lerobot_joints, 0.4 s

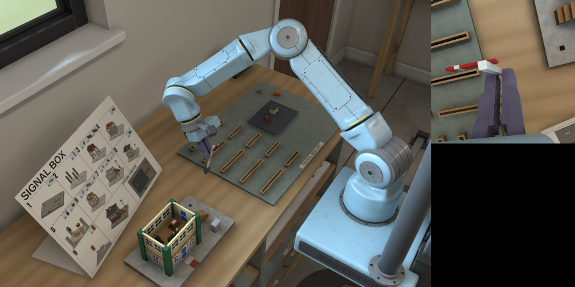R joints 11 52 50 90 -47 95 18, 499 185 144, -51 5 -86, 8 100 1, 4. Torso joints 543. Base. Camera -74 943 1062, 43 -60 -68, -82 -58 0
{"j1.pos": 11.3, "j2.pos": 51.7, "j3.pos": 50.4, "j4.pos": 89.8, "j5.pos": -47.1, "j6.pos": 95.3, "j7.pos": 17.9, "grip.pos": 5, "t1.pos": 542.7, "forward.pos": 0.0, "left.pos": 0.0, "turn_left.pos": 0.0}

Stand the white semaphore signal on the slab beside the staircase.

{"j1.pos": -2.4, "j2.pos": 61.9, "j3.pos": 49.1, "j4.pos": 71.8, "j5.pos": -51.6, "j6.pos": 115.5, "j7.pos": 9.7, "grip.pos": 1, "t1.pos": 542.4, "forward.pos": 0.0, "left.pos": 0.2, "turn_left.pos": 0.0}
